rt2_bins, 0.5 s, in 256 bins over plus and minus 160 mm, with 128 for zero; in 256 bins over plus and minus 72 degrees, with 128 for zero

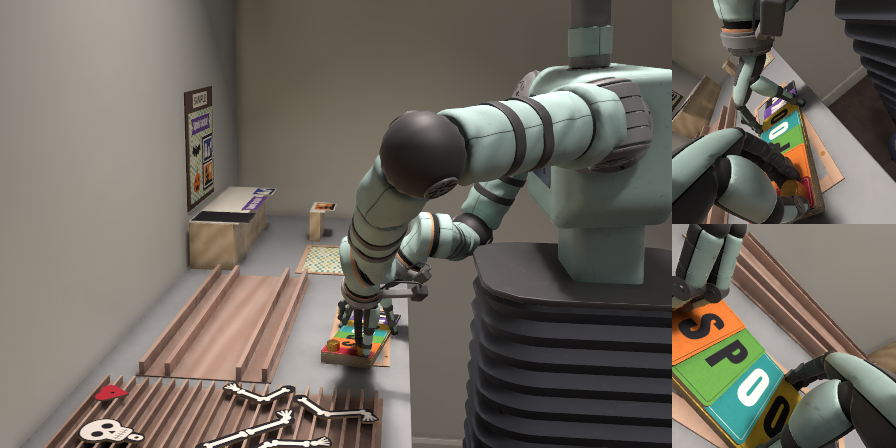R 358 -20 9, 2 0 -100, 99 -16 2, 81, tips 13 -7 104, 18 86 105, 3 86 106. L 358 118 30, -1 0 -100, -19 98 0, 14, tips 13 -25 105, 20 -51 105, 6 -53 105. Base. Camera 317 1202 505, 8 -97 -25, -100 -9 2

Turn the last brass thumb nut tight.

0 128 128 128 128 128 128 46 128 128 128 128 128 128 128 128 128 130 129 128 128 127 95 255 128 128 128 128 128 128 128 128 128 128 128 128
